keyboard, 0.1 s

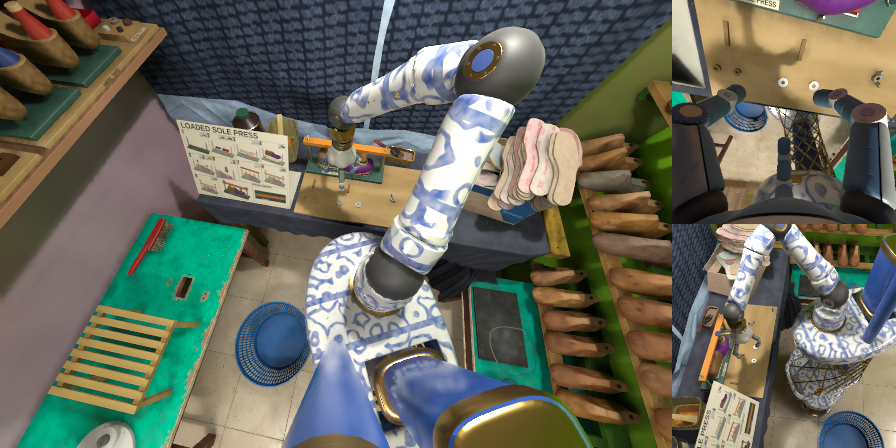R 18 643 469, 0 100 -1, 87 0 -49, 83, tips 0 -56 147, 39 22 146, -42 24 147. Base. Head -15 66. Camera 1570, 0 91 41, 100 0 0

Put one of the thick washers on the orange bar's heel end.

> a1 f19 s4 q1 x19 thumb 0 3 0 index -4 -2 -4 middle 4 -2 -4
